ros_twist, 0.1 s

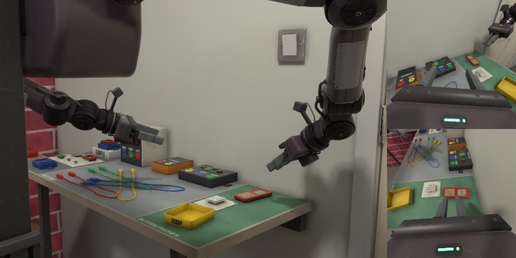R 555 -165 110, 8 78 -62, 99 -12 -2, 19. L 447 160 165, 79 -51 -32, -58 -81 -13, 72. Base. Camera -376 -655 359, 76 63 -15, 64 -77 0

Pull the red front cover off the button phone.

right_twist: {linear: {x: 0.065, y: 0.024, z: -0.067}, angular: {x: -0.62, y: 0.06, z: -0.31}}
right_gripper: {position: 0.000}
left_twist: {linear: {x: 0.079, y: -0.229, z: -0.055}, angular: {x: 0.03, y: 0.32, z: 0.31}}
left_gripper: {position: 0.072}
cmd_vel: {linear: {x: 0.000, y: 0.000}, angular: {z: 0.00}}
